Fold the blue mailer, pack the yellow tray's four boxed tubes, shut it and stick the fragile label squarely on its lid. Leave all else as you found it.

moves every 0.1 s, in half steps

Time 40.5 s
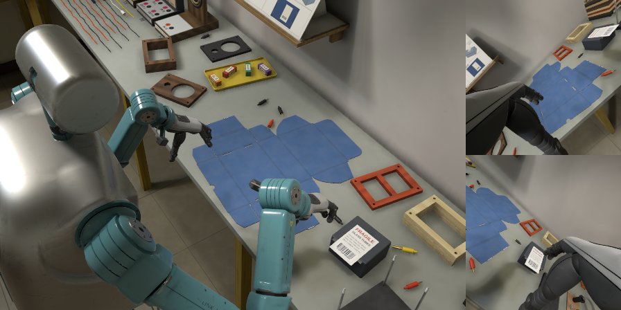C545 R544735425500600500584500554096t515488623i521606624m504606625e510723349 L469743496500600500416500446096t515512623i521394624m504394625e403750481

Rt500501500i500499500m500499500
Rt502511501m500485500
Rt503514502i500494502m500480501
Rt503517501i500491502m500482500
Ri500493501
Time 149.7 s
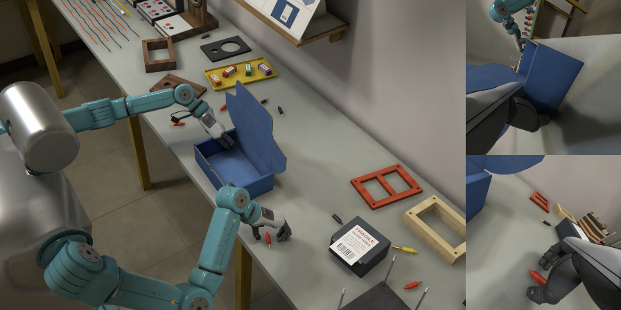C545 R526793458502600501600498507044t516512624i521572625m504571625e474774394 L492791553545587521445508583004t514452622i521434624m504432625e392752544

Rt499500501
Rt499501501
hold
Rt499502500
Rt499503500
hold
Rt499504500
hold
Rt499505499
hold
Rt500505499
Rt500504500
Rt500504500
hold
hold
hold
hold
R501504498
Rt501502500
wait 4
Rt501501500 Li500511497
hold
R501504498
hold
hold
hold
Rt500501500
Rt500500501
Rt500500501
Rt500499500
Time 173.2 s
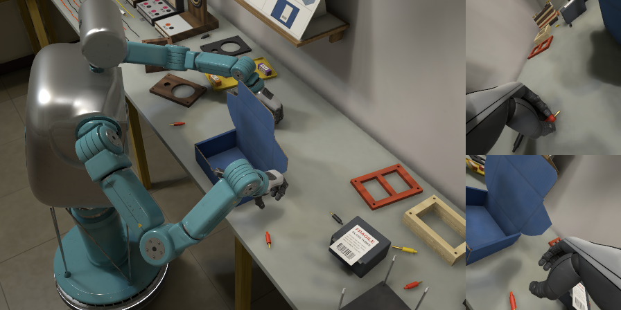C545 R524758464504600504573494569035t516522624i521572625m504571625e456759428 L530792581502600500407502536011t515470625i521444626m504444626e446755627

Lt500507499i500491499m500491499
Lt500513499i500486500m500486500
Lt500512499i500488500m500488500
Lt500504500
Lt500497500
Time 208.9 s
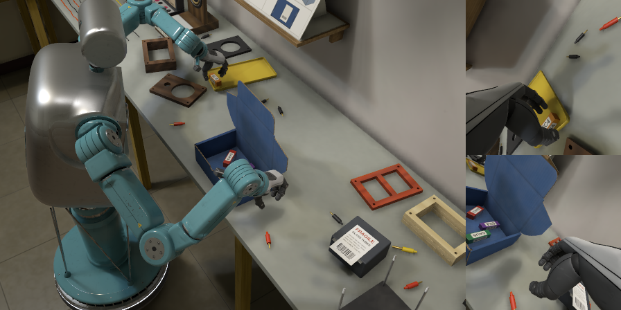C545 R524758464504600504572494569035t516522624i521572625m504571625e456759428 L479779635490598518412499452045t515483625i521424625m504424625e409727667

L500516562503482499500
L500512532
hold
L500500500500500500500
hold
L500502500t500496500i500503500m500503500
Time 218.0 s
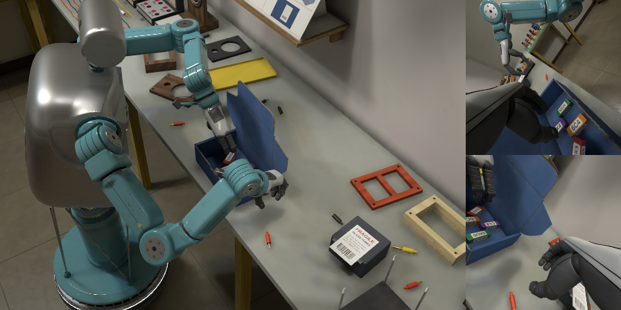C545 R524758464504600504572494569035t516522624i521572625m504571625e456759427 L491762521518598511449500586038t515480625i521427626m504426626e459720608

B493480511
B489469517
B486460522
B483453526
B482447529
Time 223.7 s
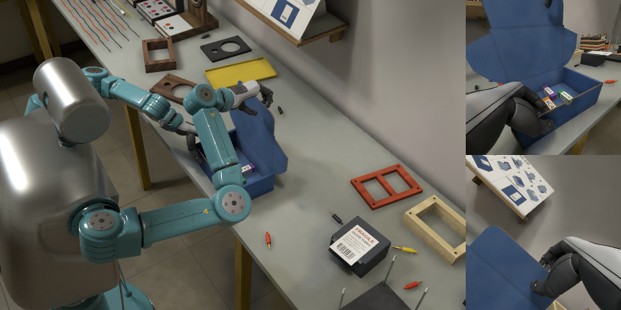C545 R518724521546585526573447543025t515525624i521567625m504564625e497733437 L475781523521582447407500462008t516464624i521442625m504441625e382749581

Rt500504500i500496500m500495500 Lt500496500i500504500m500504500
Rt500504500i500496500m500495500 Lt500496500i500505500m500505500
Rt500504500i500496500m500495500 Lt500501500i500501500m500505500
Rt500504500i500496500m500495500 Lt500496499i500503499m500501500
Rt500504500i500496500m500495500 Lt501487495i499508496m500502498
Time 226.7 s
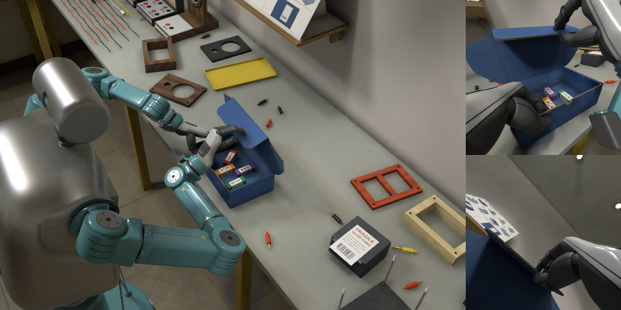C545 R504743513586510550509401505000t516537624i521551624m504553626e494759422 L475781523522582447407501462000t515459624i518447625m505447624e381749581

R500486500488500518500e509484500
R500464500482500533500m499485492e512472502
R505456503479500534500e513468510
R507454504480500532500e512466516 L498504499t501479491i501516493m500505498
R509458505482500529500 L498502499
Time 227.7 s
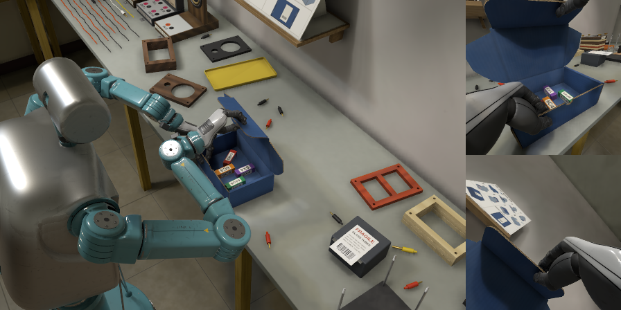C545 R504733513578544545538410522000t516538624i521551624m508551625e497750426 L475781524521582447407500462000t515460624i521447625m504447624e381749581

Rt501506498i500497499m498496498 L501498498t499494498i498505498m500501500
R498498499499500502500t500499500i499500500m501500500 Lt499500500i497499500m500499500
Rt500499500i499501500m501501500 L500498500t499501500i499498500m500498500
R498496499498500503500t500498500i500502500m501502500 L500496500t499501500i499498500m500498500
R498496499t501498500i500503500m501503500 L500496500t500502500i499498500m500497500
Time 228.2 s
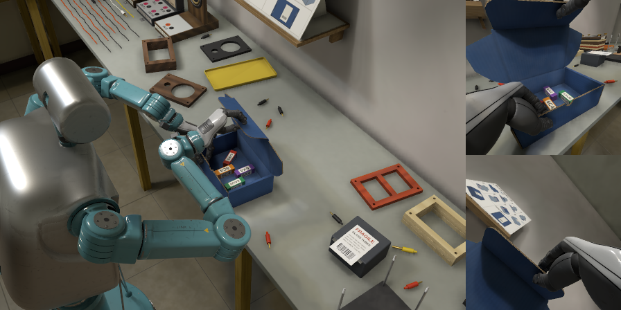C545 R504732513577546545539411523002t515536624i521552625m508553626e497749426 L475781523521582447407500462002t514462624i518445625m504445625e381749582

R495494497497502505500t500495500i500507500m501508500 L500492500t500505499i499495500m500494500
R482484488493502512500t500490500i500513500m500513500 L500472500t501511499i500489500m500489500
R470474476488500521500t499485500i500516500m498516500 L501448503t501516500i502484500m500484500e507470508
R475476466491494529500t500487500i500516501 L499430518497500498500t501514501i503486501m500486501e495460513
R493484459495490534500t500493500m497509500 L499426538491498495500t500509501e478460515
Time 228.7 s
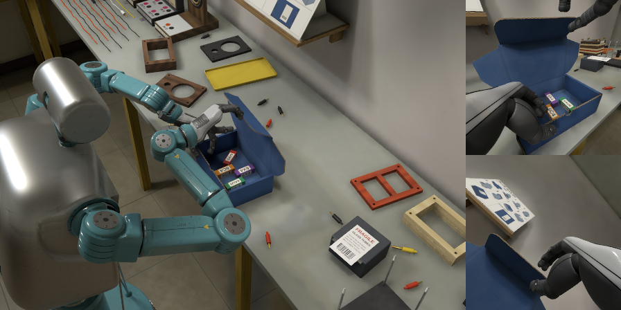C545 R499728509569559542552419529034t515521624i521570625m507570626e497747429 L475771525522581446407500462034t515477624i519429625m504429625e382743583

R515498456501488535500t500497500i500505500 L501442564485494494500i502496500
R530508455507486533500m498503500e509518422 L501460585482492492500t500502500
R540514453511484534500e505522404 L500472596480490491500m500499500
R540514453511484534500e501520400 L500474598479490488500
R540516453511484534500 L500474598479490488500
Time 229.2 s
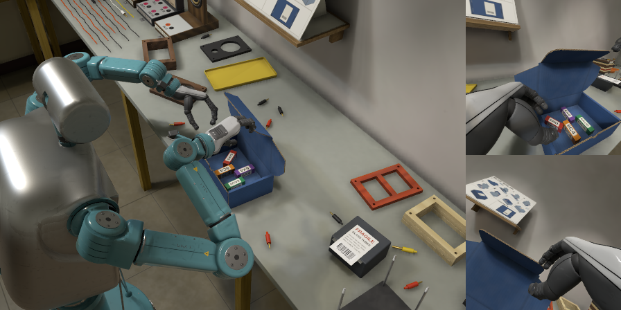C545 R505730497541574554570437533042t515518624i521575625m505575626e498751409 L475759546532570436410500456041t515481624i521425625m504425626e368738586

R541516454512484532500 L502474599480490491500
R541516454512484532500 L509472594480488498500
R542516457509484533500 L521472590484484505500
R544518462508486534500 L534470578488482514500
R546520466509490537500 L541472562489480519500
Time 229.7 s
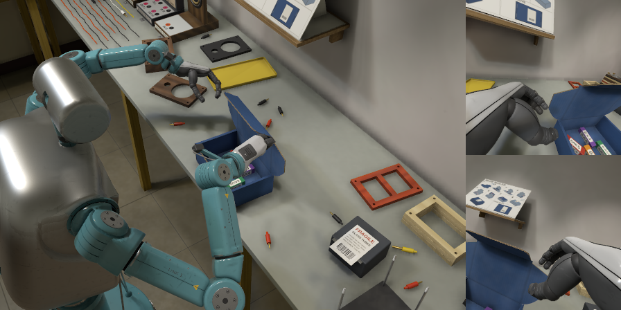C545 R515734486510576565581456539042t515518624i521575625m505575626e494753386 L480751570540559430417492445042t515481624i521425625m504425626e369736586

R549522473507494536500 L545480522493484517500
R553524479505496537500 L538490489498490512500
R553526486504498539500 L523496483
R555528492502500538500 L508498493
R555526496500502537500 L501500498
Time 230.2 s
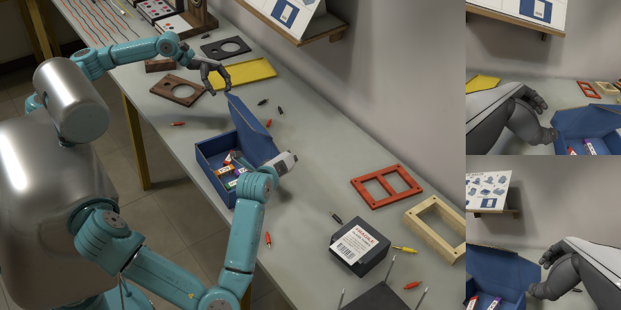C545 R528741481482571568590484540042t515518624i521575625m505575626e492752381 L488748571540561431422482439042t515481624i521425625m504425626e378734586

R557528497499504538500
R556530499499504538500
R549528502498504536500
R526520519499504527500
R502512533498504515500
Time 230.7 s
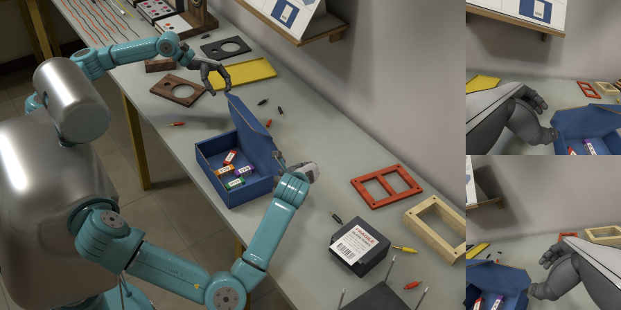C545 R539747482462562569592514538042t515518624i521575625m505575626e496752390 L488748571540561431422483439042t515481624i521425625m504425626e378734586

R494506527499502506500
hold
hold
hold
R495500504500504500500t500504500i500498500m500496499 L517502498500502500500t500497500i500503500m500503500
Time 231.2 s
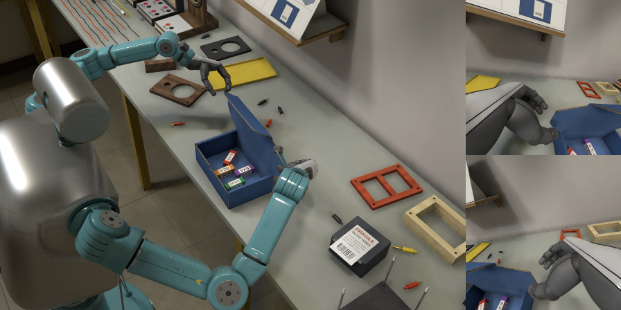C545 R539748485461561569592517536042t515518624i521575625m505575626e496752393 L488748571540561431422483439042t515481624i521425625m504425626e378734586

R492502510500506500500t500506500i500495500m500494499 L532502492500504500500t500494500i500505500m500505500
R488506518500506500500 L532504483i500505500m500506500
R484506525500506500500t500505500i500495500m499495500 L523506476t500495500i500505500m500506500
R482506529500506500500t500504500i500496500m499496500 L516506472500496500500t500496500i500505500m500506500e510496499
R483508527t500504500i500496500m500496500 L516506472t500496500i500505500m500506500e507494499
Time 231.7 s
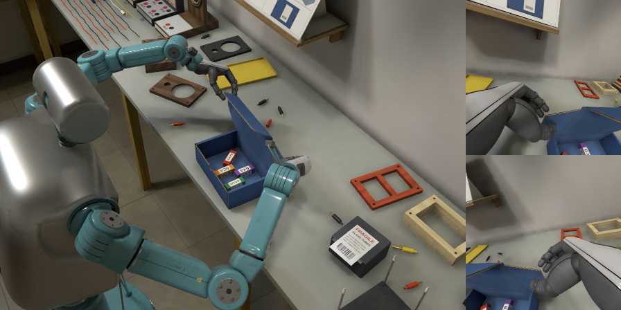C545 R535749491465561571593517531026t515526625i521568625m504567625e496754395 L494749566540561431422483440025t515474625i521433625m504434626e385734584

R490506517t500504500i500495500m500495500 L510504483t500496500i500505500m500506500
Rt500505500i500495500 L504502493500498500500t500495500i500505500m500506500
Rt500505500i500495500m500495500 Lt500495500i500505500m500506500
Rt500504500i500495500m500495500 Lt500495500i500505500m500506500
R500500500t500505500i500495500m500495500 Lt500495500i500505500m500506500
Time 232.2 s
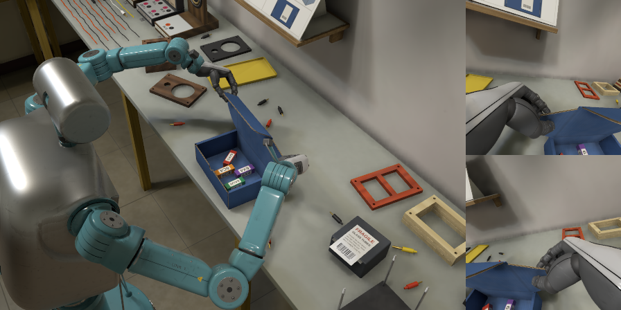C545 R534750493465561571593517531012t516533625i521560625m504559625e496754396 L495750564540561432423483439010t515467625i521440626m504443626e385734584

Rt500505500i500495500m500495500 Lt500495500i500506500m500506500
Rt500505500i500495500m500495500 Lt500495500i500506500m500501499
Rt500505500i500495500m500495500 Lt500499500i500506500
Rt499500500i500495500m500500499 Lt500495499i500503499m500504499
R498500499500504500500t500504498i500498499m500498499 L498500499500498500500t501489496i499506497m500508498
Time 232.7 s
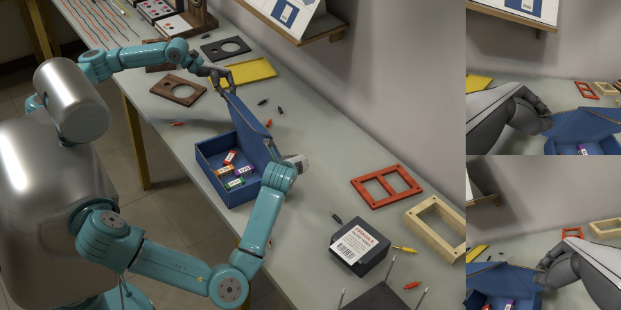C545 R534750493465561571593517531003t515537625i521553626m504556625e496754396 L495750564540561432423483439001t515463625i521448625m504445626e385734584

R492500498500514500500t501512496i500494497m501496498e496500486 L495500497500488500500t502482493i499509495m501510496
R487502495500526500500t502519493i499491495m501493497 L490500492500474500500t502481492i499509495
R483500493500534500500t502519492i499490495m501492496 L485500490500466500500t502481492m501510495
R482500492500536500500t502517493m500491496 L485502490500464500500t502481493
R481502494500536500500 L485502490500462500500i500508497
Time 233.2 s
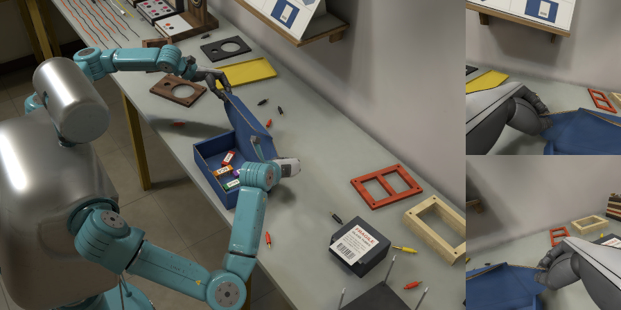C545 R531750492482561577598517509000t515540624i521551624m505556625e495756393 L493750563554561442438483423000t515462624i520450624m505446626e381733585

R478502495502538501500 L484502487498462499500
R475502495503538499500 L485502482498462499500
R474502497503538499500 L484502480498462499500
R472502501503536499500 L484504475499462497500
R469502503503536499500 L486504472500464496500t503482493m500512494
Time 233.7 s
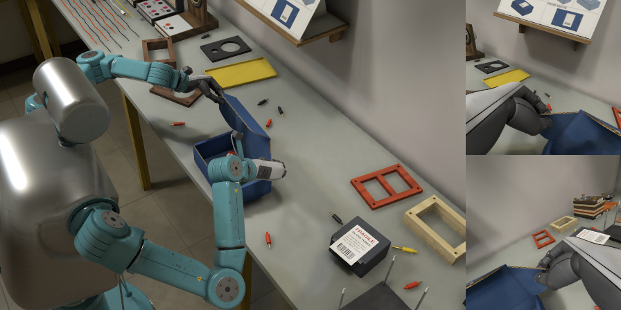C545 R526750490513559580595516473000t514540624i521551624m504556626e493760398 L489750559574559467470485406000t514461624i521450624m504445627e383735585

R464504507504536497500e501510551 L487504465498464495500e543508488
R461504513505536496500e499510559 L488506459499464493500e554508482
R458506518506536494500e493514570 L491508454502464492500
R454508525508534490500e480526578 L494510449503466490500
R450514532510530485500e436572595 L496516445506468485500
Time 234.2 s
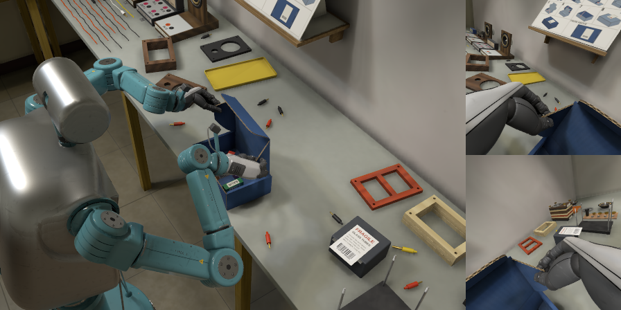C545 R516751493543552574582512444000t515540624i521552624m504554625e492764413 L486751549585552494501488401000t516462624i521449624m503448625e397738579

R448522528510526485500e391608597 L494522444507472483500i499509496m501508497e568546451
R453534511508520486500e395596558 L485536453506480485500e543562455
R461542497504514489500t502517493i499489496m500495498e432560508 L479544463506488490500e517560469
R472540496502506492500 L485542473504496493500e506526485
R482532499500502496500 L494534483502500497500e507490499
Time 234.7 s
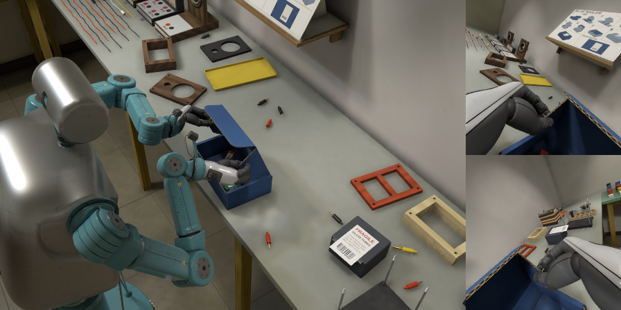C545 R507757493559541570574508433000t517539624i521553625m504553625e472783424 L481757541591540511515492401000t516461624i521447625m504448626e406749571

R488526500499500497500 L500528479501504498500e505506496
R489524499499500497500 L506522469499510497500e487586465
R489524499499500497500t501517493i499488494 L498524483500504500500e458654431
R487534499500500496500i500488495e477520480 L483536502504494500500e439648425
R482548495502502492500e456530469 L476550503507492495500e440600444
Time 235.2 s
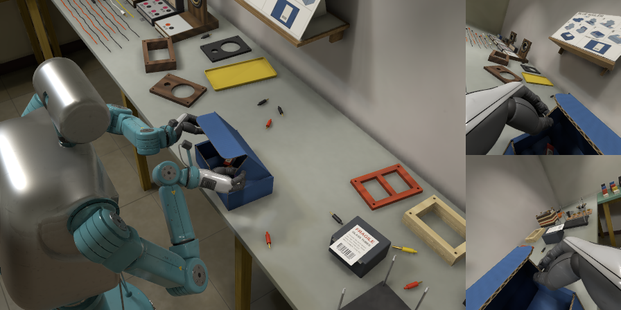C545 R504763491563537569572506431000t517540624i521554625m504553624e469786420 L478763539592537514517494402000t516461624i521447625m504448626e400771560

R482556492504502489500e444536460 L480560496509494489500t500483493i499513494m501509495e444564465
R486556492503504486500e443534459 L484560496509496489500e447550473
R493534496500500491500e463520475 L491538500e461536476
R501498503497496501500 L499502502500504504500t500481493i500510496e484520480
R509474505495494509500 L507478504494506510500e503512483
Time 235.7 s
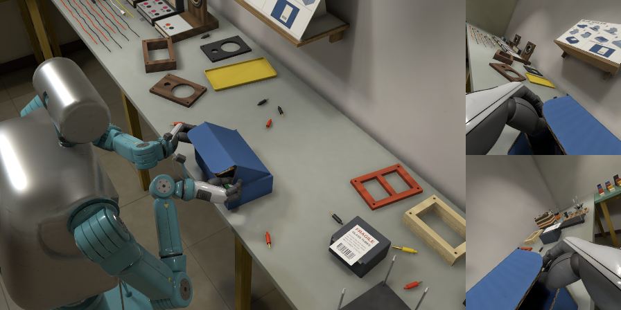C545 R501770490566531568571502430000t517539624i522553625m504553625e459793414 L475770539594531517519497402000t516462624i521449624m504449625e389783553

R510466506493494512500 L510470506493506512500e511508481
R509474505495494509500 L509476505495504509500e510506485
Le504502493
R501498503 L503498499499502502500
hold
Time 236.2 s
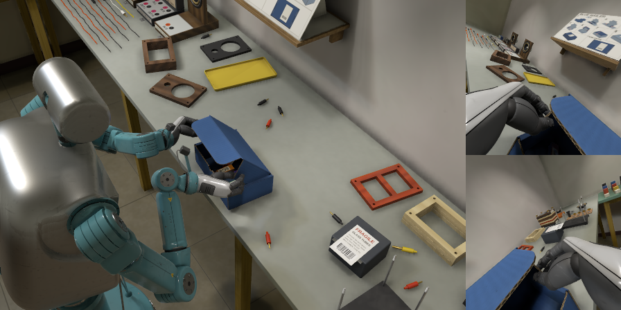C545 R503765490562537569573504432000t517539624i522553625m504552624e461791417 L477765540592537513516495401000t516462624i522448625m504449625e391784550

hold
Rt500517493m501497498 L500502500t499482493i498510496m501506497
R498500499t500508497i499495498m500498499 Lt499491497i499505498m500503498e496506495
Rt500499500i500501500m499500500 Lt500501500i501500500m499500500
R498502499m500501500 L499502497i501499500m500499500e494512485
Rt500499500i500502500m500502500 L498502499t500501500i500498500m500498500e492514482
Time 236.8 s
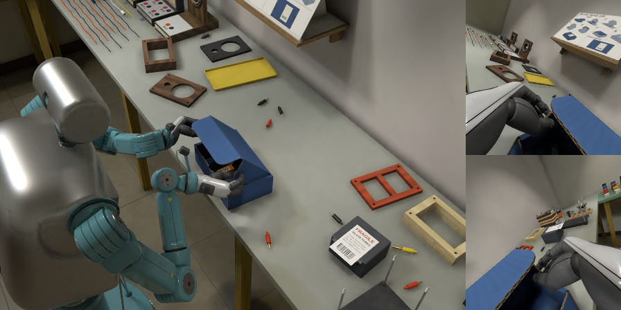C545 R503766490562537569573504432002t517537624i523555625m503553624e461791417 L477765539592537513516494401001t517464625i522447625m503448626e391785548

R499502497t500498500i500502500m500502500 Lt500502500i500498500m500498500e492514482
Rt500497500i500503500m500503500 L498500499t500503500i500497500m500497500
R499502497t499491500i500510500m500511500 L498500499t499508500i500491500m500489500e493510484
R496502495t499486500i499516500m500516501 L494502499t499513500i500485500m501486500e488512484
R483512486499494502500t499483500i499518500m501517501e476514477 L478512495502504501500t499516500i499482500m501482500
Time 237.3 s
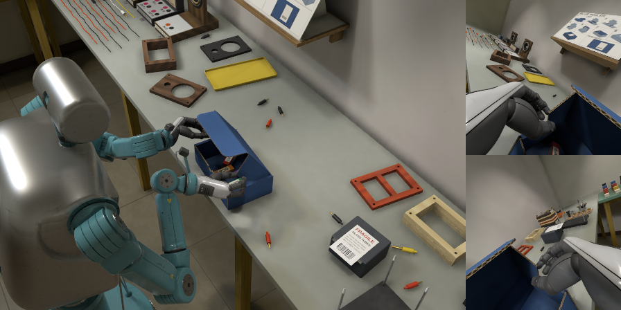C545 R502766489562537570574504432021t516529624i522565625m503565624e461791416 L476766539592537513516494401020t516472625i522437625m504437625e389788544

R475520470497488501500t499484500i499515500m501516501e464520450 L461520497504510500500t500518500i499482500m500483500
R502518442497482498500 L450520532504512500500t500518500i499482500m500482500
R540508424497478496500t500495500m500505500 L451512571503514502500t500518500i500482501m500482500
R563490439495472497500e549456374 L464504594503520502500t500518500i500483500m500482500e387444593
R569470467491468500500e569440408 L479500596503524502500t500514499i500488500m500485499e394422597
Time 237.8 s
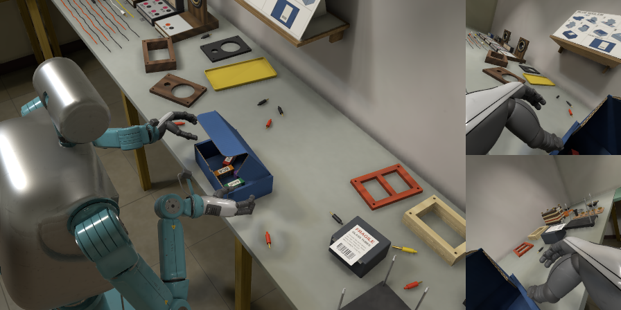C545 R506768476549539578584502447052t515513624i521580625m504580625e461789391 L465769550593538502503498400077t515500625i521407626m504408626e367783558

R561454493486466501500 L514496581503530504500i500492499e436422579
R549446507482466504500 L548494558504534505500i500496500m500496500e479434559
R530444512479468504500 L557496538504536505500t500501500
R512440511477470505500 L545500525504538505500
R501440510475470504500 L532504516504538505500
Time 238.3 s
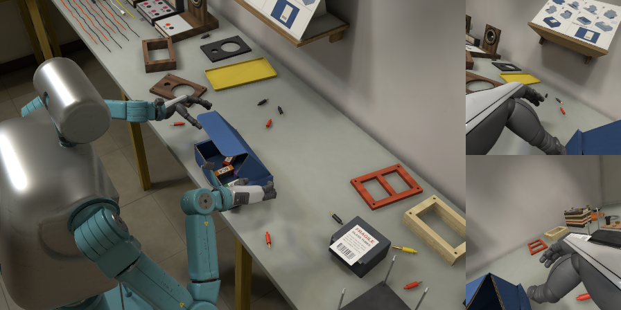C545 R516755477524553581596498474052t515513624i521580625m504580625e480773385 L474769564588542476473501404094t515508624i521399626m504399625e358766574

R498440508473470503500e562426512 L527508508504538505500
R497440510473472503500e560422515 L525512505504540505500
R497440510473472503500 L523510504504540505500
R494442515473472503500 L523512504504538505500
R490446517473472503500 L523512504504538505500
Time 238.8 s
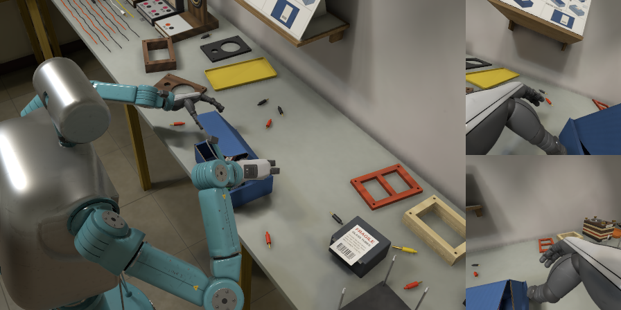C545 R515741479504570571600497497052t515513624i521580625m504580625e495755391 L479771564574546451444502417094t515508624i521399626m504399625e359755580

R486456524475476500500 L521510503503534504500
R484466530478480499500 L517506503503530504500
R481476538480482498500e521448544 L515506502503528504500
R478488545481486497500e518444537 L516506504503524504500
R475496550482488495500e514446540 L516506504503522504500
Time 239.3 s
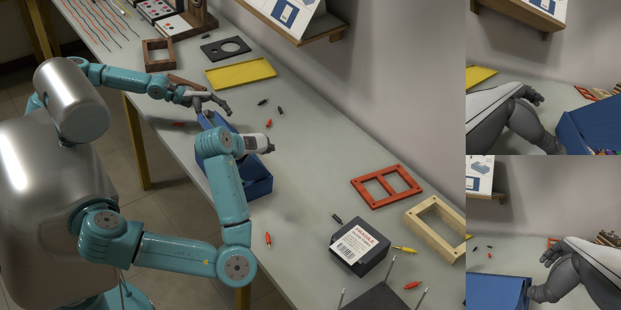C545 R510732487492585552598498519052t515513624i521580625m504580625e502741404 L484774565555550433422502438094t515508624i521399626m504399625e367741585

R470500554484488496500e511448543 L513506501503522504500
R464502569481486494500e507438557 L516508500503528504500
R454504587476484494500e501430581 L522510498503534504500
R447506599473482492500e491428595 L525510496503538502500
R447508601474482490500e478440606 L525512491505538503500
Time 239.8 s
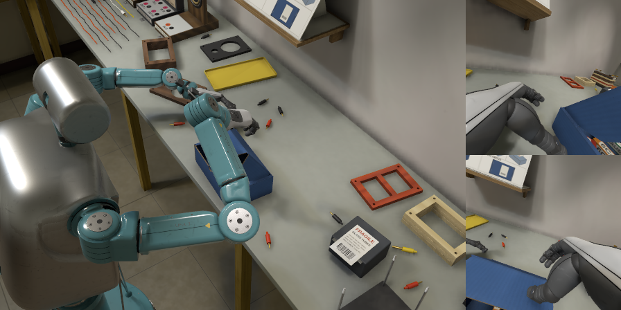C545 R499733507491594532595498532052t515513624i521580625m504580625e502724422 L488776564533553422408500461094t515508624i521399626m504399625e379748582

R445506600474482490500e466448611 L528514479505538503500
R445508600474482490500e454438607 L530518466505538503500
R450508591475484491500e449430588 L531518460506538501500
R458504575480486491500e448446574 L529516456504534500500
R474502547487490495500 L520512468504524500500
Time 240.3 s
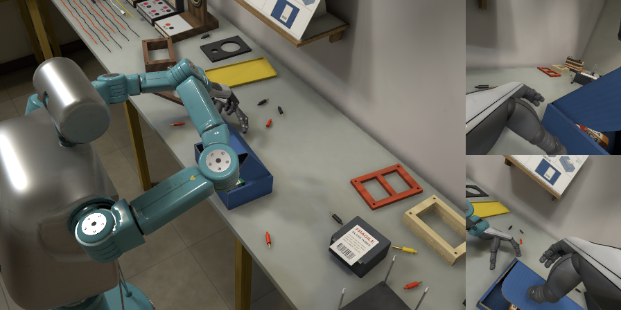C545 R486735530496600508589499546052t515513624i521580625m504580625e490708448 L495780556505556418400500494094t515508624i521399626m504399625e400750574

R488502521 L508508486
L501502498
hold
hold
hold
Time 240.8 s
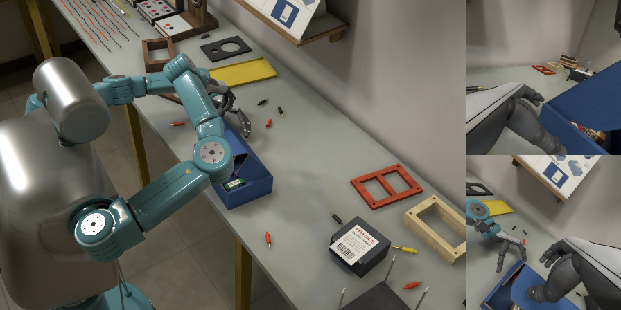C545 R485736532497600506588500548052t515513624i521580625m504580625e488707451 L496781554501558418400500499094t515508624i521399626m504399625e403749572

hold
R502500501
hold
hold
hold
R496518500 L496500491
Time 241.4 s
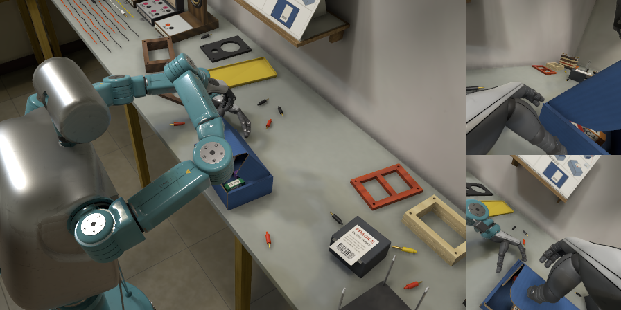C545 R485736533497600506588500548052t515513624i521580625m504580625e488707451 L496781554501558418400500499094t515508624i521399626m504399625e403749572

R492536498501500498500 L490500481
R484544491504500493500 L489502475
R476544486507500488500 L490500476
R470546484510500483500 L494500483
R472546484511500481500
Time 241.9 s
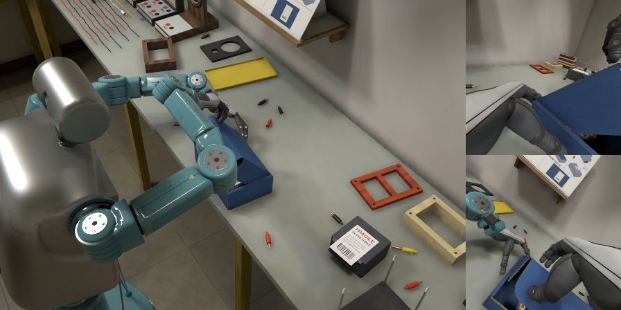C545 R480746530505599511587490548052t515514624i521580625m504580625e491713450 L493781549501558418400500499094t515508624i521399626m504399625e399751574

R477550487512500479500e503516499
R484552491514500476500
R491548495516500472500
R498542499516500470500
R509532505516500470500
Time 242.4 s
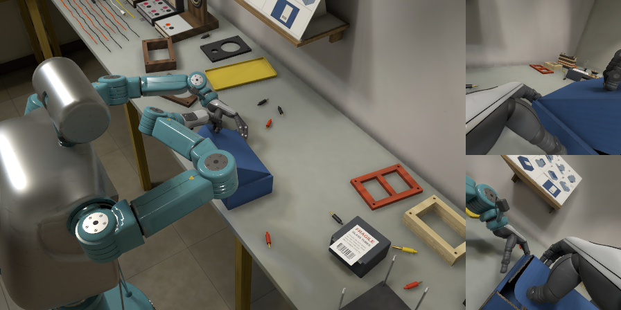C545 R478759529530592525581461544054t515512624i521580625m504581625e491718450 L493781549501558418400500499094t515508624i521399626m504399625e399751574

R517524510514500476500
R524520514503500495500
R528516516491500516500e507502492
R526514515485502526500t500502500e508498490 Li500501500
R524512511485502526500
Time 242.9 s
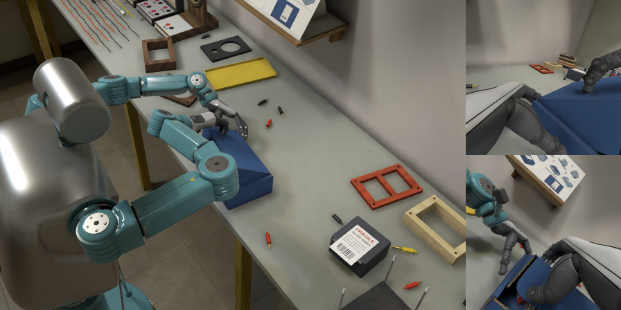C545 R483763532525594522583467545055t515511624i521580625m504581625e491720450 L493781549501558418400500499094t515508624i521398625m504399625e399751574

R515508506491500516500
Rt500504500
R505504503499500502500t500504500i500499500m500499500
Rt500507500i500496500m500498500
Rt500509500 Li500502500
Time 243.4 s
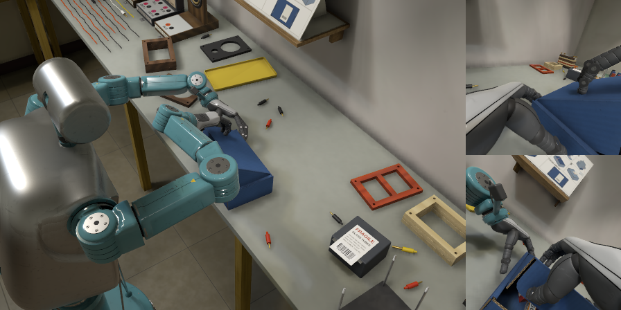C545 R484763532521596520584472546055t515511624i521580625m504581625e492720449 L493781549501558418400500499094t515508624i521398625m504399625e399751574

hold
R500508500499500497500t500504500i500498500m500499500
R495522497503500490500t500499500i500501500m500501500
R488532493507500488500t500497500 Li500502501
R481536489506500490500
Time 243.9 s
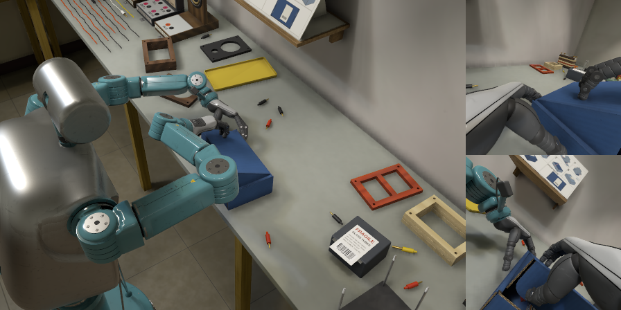C545 R482767531528593523582464545060t515508624i522582625m504584625e491722450 L493781549501558418400500499094t515508624i521399625m504399625e399751574

R476532486497502498500t500501500
R472520484486502513500t500506500i499497500
R476512486478502527500t501509500i499494500m500494499
R486510492476502535500m500495500e501500498 Li500499500
R496510500478500536500t500505500m500495500e502500497
